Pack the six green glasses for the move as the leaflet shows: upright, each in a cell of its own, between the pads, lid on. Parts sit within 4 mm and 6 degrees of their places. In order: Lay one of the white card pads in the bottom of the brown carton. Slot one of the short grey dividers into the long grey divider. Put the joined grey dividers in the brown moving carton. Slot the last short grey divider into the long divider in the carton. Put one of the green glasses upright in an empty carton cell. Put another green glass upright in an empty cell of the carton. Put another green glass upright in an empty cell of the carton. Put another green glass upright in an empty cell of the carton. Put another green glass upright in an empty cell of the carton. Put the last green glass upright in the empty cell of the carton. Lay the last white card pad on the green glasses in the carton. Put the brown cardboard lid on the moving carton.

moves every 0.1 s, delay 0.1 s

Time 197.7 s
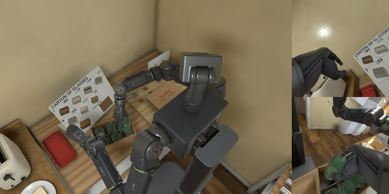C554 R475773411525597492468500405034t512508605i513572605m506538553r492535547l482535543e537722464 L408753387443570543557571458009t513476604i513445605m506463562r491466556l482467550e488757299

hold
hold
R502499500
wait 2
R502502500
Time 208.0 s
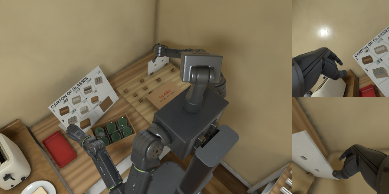C554 R531779564542582540443490581022t512515605i513563605m506536562r492534555l482533550e581718483 L408753388443570543557571458009t513476604i513445605m506463562r491466556l482467550e488757299

Rt500501500i500499500
Rt500506499i500496499m500500499r500500499
Rt500502500i499500500m500500501r499500500
Rt500503500i500497500m500501500
R501501499t501506499i501494499m500500499r500500499l500500499
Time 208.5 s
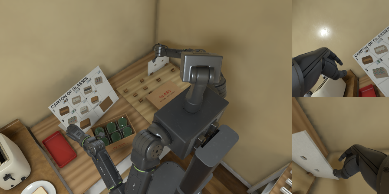C554 R531779564542582540443490581017t513518604i513559605m505536562r492534555l482533550e581718483 L408753388443570543557571458009t513476604i513445605m506463562r491466556l482467550e488757299

R501504499t500500501i500501500m500501500r500500501l501500500
R501509499m500500501
R501516499501500500500t499496501i499505501r500500501l500500501
R500521499
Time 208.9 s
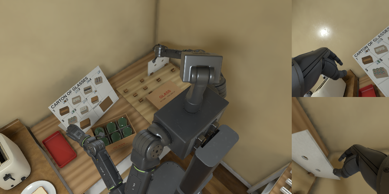C554 R531781564542582540443490581017t513519605i513559605m505537562r492534556l483533550e580719482 L408753388443570543557571458009t513476604i513445605m506463562r491466556l482467550e488757299

R500524499
R500521498
R501515498
R501508498
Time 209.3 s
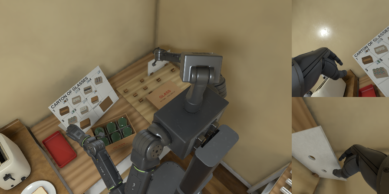C554 R531789564542582540443489581018t512518605i513561605m505537563r492534556l482533550e576723481 L408753388443570543557571458009t513476604i513445605m506463562r491466556l482467550e487757299

hold
R501500499
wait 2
Rt500505500i500497500
Rt500507500i500495500
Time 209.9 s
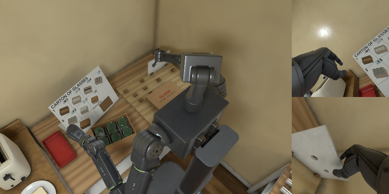C554 R531790564542582540443489581018t512518605i513561605m505537563r492534556l482533550e575724480 L408753388443570543557571458009t513476604i513445605m506463562r491466556l482467550e488757299

Ri500495500
Rt500506500i500495500
Rt500505500i500495500
Rt500505500i500495500
